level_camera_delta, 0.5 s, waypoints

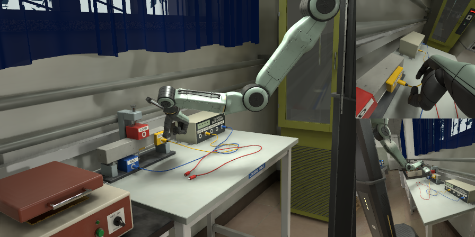R -54 416 1493, -26 94 22, 62 -1 78, 13, tips 22 33 128, 23 80 131, 8 52 90, -13 48 79. Base. Camera 1387, -1 22 98, 100 6 0

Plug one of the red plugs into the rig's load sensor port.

R528510469512438509501t500500500i500500499m500500499r500500500
